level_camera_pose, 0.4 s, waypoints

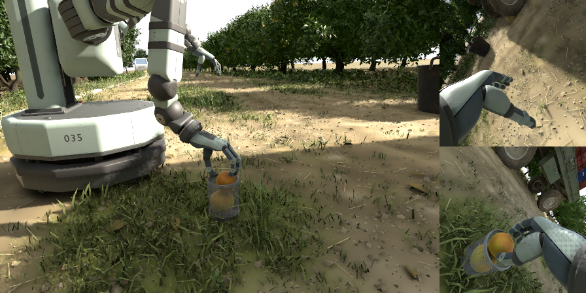R 0 257 662, 20 98 -6, 94 -21 -26, 49, tips 13 9 105, 18 70 106, 4 71 105, -11 65 102. L -53 31 1264, 0 100 0, -97 0 -23, 81, tips 13 10 103, 18 -89 104, 3 -89 105, -11 -90 102. Camera 374, -1 28 96, 100 4 0
R500564416520598494594479474049t500500500i500500500m500500500r500500500 L487508566500600500403500477081t500500500i500500500m500500500r500500500

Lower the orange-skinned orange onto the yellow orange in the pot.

R500549416520598494594479474053t500497500i500502500m500502500r500507500
